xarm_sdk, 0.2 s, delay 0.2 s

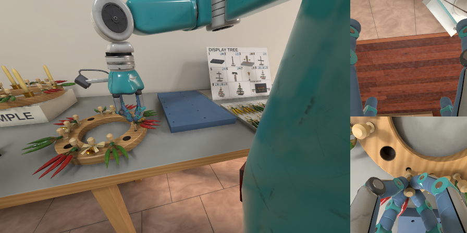R 407 -234 75, 1 -3 -100, 22 -98 3, 8, tips 0 -10 123, 11 0 123, 0 12 123, -11 0 123. L 304 346 339, 0 0 -100, 0 -100 0, 126, tips 0 73 123, 73 0 123, 0 -73 123, -73 0 123. Base. Head -53 29. Camera 132 -73 235, 53 -70 -48, -80 -61 0
right.set_servo_cartesian([407.0, -234.4, 75.4, 178.3, -0.1, 12.5])
right.set_gripper_position(54)
right.move_thumb(0.0, -9.8, 123.1)
right.move_index(11.2, 0.0, 123.3)
right.move_middle(0.0, 11.6, 123.2)
right.move_ring(-10.6, 0.0, 123.0)
left.set_servo_cartesian([303.6, 346.5, 338.5, 180.0, 0.1, 0.0])
left.set_gripper_position(850)
left.move_thumb(0.0, 72.7, 123.1)
left.move_index(72.8, 0.0, 123.1)
left.move_middle(0.0, -72.8, 123.1)
left.move_ring(-72.8, 0.0, 123.1)
base.move(0.0, 0.0, 0.0)
head.move(-52.7, 28.6)

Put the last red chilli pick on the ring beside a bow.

right.set_servo_cartesian([407.2, -234.4, 58.8, 178.4, -0.3, 12.5])
right.set_gripper_position(0)
right.move_thumb(0.0, -0.7, 118.3)
right.move_index(-3.1, 0.0, 115.8)
right.move_middle(0.0, -1.8, 115.8)
right.move_ring(2.0, 0.0, 115.7)
left.set_servo_cartesian([303.8, 346.6, 338.5, 180.0, 0.1, 0.0])
base.move(-0.1, 0.0, 0.0)
